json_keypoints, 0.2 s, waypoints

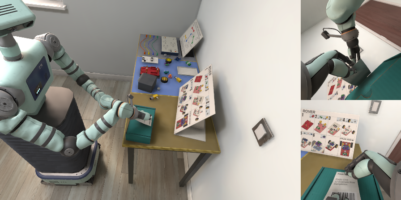R 638 -52 928, 25 56 -79, 91 -41 0, 0, tips 12 33 104, 18 40 105, 4 41 105. L 571 -37 917, 83 -31 -46, -43 17 -89, 0, tips 14 -37 104, 19 -45 105, 2 -42 104. Base. Camera 578 -616 1691, 7 67 -74, 100 -1 9
{"right": {"points": [607.2, -120.0, 1022.5, 628.5, -48.2, 928.2, 646.8, -56.5, 928.2], "thumb": [11.7, 32.9, 104.2], "index": [18.1, 40.0, 104.7], "middle": [3.8, 40.6, 105.1]}, "left": {"points": [471.0, 0.1, 971.8, 566.3, -35.8, 907.6, 574.9, -39.2, 925.4], "thumb": [13.9, -36.5, 103.8], "index": [18.9, -45.2, 104.5], "middle": [2.2, -42.4, 103.8]}, "base": [0.0, 0.0, 0.000]}

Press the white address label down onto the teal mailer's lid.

{"right": {"points": [612.5, -96.6, 1011.6, 634.2, -24.5, 917.5, 652.4, -32.8, 917.6], "thumb": [11.9, 36.9, 102.5], "index": [18.2, 41.0, 104.8], "middle": [3.8, 40.2, 104.9]}, "left": {"points": [473.6, -0.2, 969.6, 561.7, -35.0, 895.3, 572.1, -38.6, 912.0], "thumb": [15.2, -51.1, 97.5], "index": [17.1, -34.3, 99.5], "middle": [3.8, -35.6, 99.9]}}
